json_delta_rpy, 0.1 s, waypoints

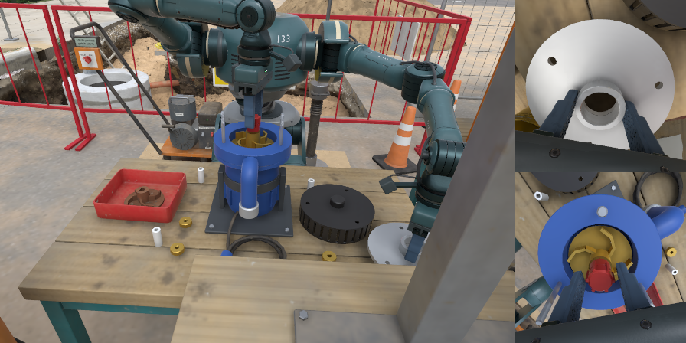R 433 -5 974, 0 0 -100, 96 -28 1, 40. L 605 341 778, 0 0 -100, -86 50 0, 56. Base. Camera 1110 24 1260, -85 -2 -53, -4 100 3

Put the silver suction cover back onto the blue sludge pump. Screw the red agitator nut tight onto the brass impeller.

{"right": {"position": {"x": 0.3, "y": 0.1, "z": 0.5}, "rotation": {"roll": 0.0, "pitch": 0.3, "yaw": 30.2}}, "left": {"position": {"x": 0.0, "y": 0.2, "z": 2.2}, "rotation": {"roll": 0.1, "pitch": 0.0, "yaw": 0.0}, "grip": 0.42}, "base": {"forward": -0.6, "left": -0.1, "turn_left": 0.0}}
